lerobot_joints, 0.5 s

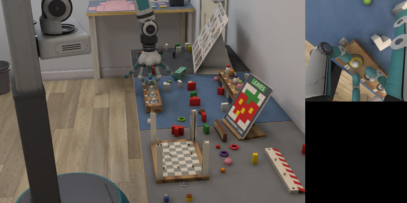R joints 6 36 131 0 14 103, 430 -38 46, 0 0 -100, -34 -94 0, 41, tips 0 -28 132, 109 -36 133, 17 23 132, -17 23 132, -110 -36 132. Torso joints 751. Base. Camera -126 -1696 756, 29 86 -42, 94 -33 -3
{"j1.pos": 6.0, "j2.pos": 35.8, "j3.pos": 130.6, "j4.pos": 0.3, "j5.pos": 13.5, "j6.pos": 103.5, "grip.pos": 26, "thumb_x.pos": 0.0, "thumb_y.pos": -28.5, "thumb_z.pos": 132.4, "index_x.pos": 109.0, "index_y.pos": -35.5, "index_z.pos": 132.6, "middle_x.pos": 16.5, "middle_y.pos": 23.1, "middle_z.pos": 132.1, "ring_x.pos": -16.6, "ring_y.pos": 23.0, "ring_z.pos": 132.2, "little_x.pos": -109.8, "little_y.pos": -35.9, "little_z.pos": 132.0, "t1.pos": 751.1, "forward.pos": 0.0, "left.pos": 0.0, "turn_left.pos": 0.0}

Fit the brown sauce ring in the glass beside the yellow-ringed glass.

{"j1.pos": -3.0, "j2.pos": 30.8, "j3.pos": 130.2, "j4.pos": 0.0, "j5.pos": 18.8, "j6.pos": 111.4, "grip.pos": 27, "thumb_x.pos": 0.0, "thumb_y.pos": -29.3, "thumb_z.pos": 132.9, "index_x.pos": 113.0, "index_y.pos": -37.1, "index_z.pos": 128.8, "middle_x.pos": 16.8, "middle_y.pos": 23.0, "middle_z.pos": 133.0, "ring_x.pos": -16.7, "ring_y.pos": 23.8, "ring_z.pos": 132.8, "little_x.pos": -112.7, "little_y.pos": -36.6, "little_z.pos": 129.1, "t1.pos": 751.0, "forward.pos": 0.0, "left.pos": -0.3, "turn_left.pos": 0.0}
